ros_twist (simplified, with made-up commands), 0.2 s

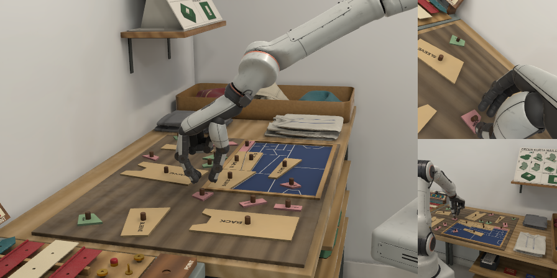R 525 359 64, 1 -2 -100, 88 48 0, 20, tips 21 46 177, 34 87 178, 9 87 177, -14 57 94, -31 55 85. Base. Camera -323 1276 503, 65 -71 -27, -75 -66 -3

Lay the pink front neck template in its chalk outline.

twist: {linear: {x: -0.004, y: 0.022, z: -0.008}, angular: {x: 0.00, y: -0.01, z: 0.05}}
gripper: {position: 0.019}
thumb: {thumb_x: 0.000, thumb_y: 0.000, thumb_z: 0.000}
index: {index_x: 0.000, index_y: 0.000, index_z: 0.000}
middle: {middle_x: 0.000, middle_y: 0.000, middle_z: 0.000}
ring: {ring_x: 0.000, ring_y: 0.000, ring_z: 0.000}
little: {little_x: 0.000, little_y: 0.000, little_z: 0.000}
cmd_vel: {linear: {x: 0.000, y: 0.000}, angular: {z: 0.00}}
